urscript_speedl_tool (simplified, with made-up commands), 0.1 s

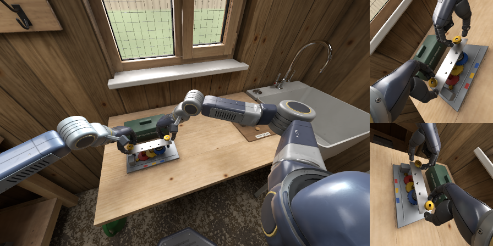R -80 458 388, 1 100 -1, -93 1 37, 33, tips 15 23 124, 24 71 125, 6 71 125, -10 41 61, -22 40 55. L -237 458 332, 0 100 -1, -22 -1 -97, 34, tips 14 -22 124, 23 -71 125, 6 -72 125, -10 -40 62, -21 -39 56. Base. Head -18 43. Camera 545, 0 69 72, 100 0 0

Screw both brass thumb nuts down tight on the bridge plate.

right: speedl(in_tool([-0.007, -0.001, 0.007, -0.02, 0.03, -1.53]), a=5)
right: rq_move(164)
right: set_thumb([0.000, 0.000, 0.000])
right: set_index([0.000, 0.000, 0.000])
right: set_middle([0.000, 0.000, 0.000])
right: set_ring([0.000, 0.000, 0.000])
right: set_little([0.000, 0.000, 0.000])
left: speedl(in_tool([0.006, -0.008, -0.003, -0.01, 0.01, -1.54]), a=5)
left: rq_move(162)
left: set_thumb([0.000, 0.000, 0.000])
left: set_index([0.000, 0.000, 0.000])
left: set_middle([0.000, 0.000, 0.000])
left: set_ring([0.001, 0.001, 0.017])
left: set_little([0.000, 0.000, 0.000])
set_base([0.000, 0.000, 0.00])
set_head([0.00, 0.00])
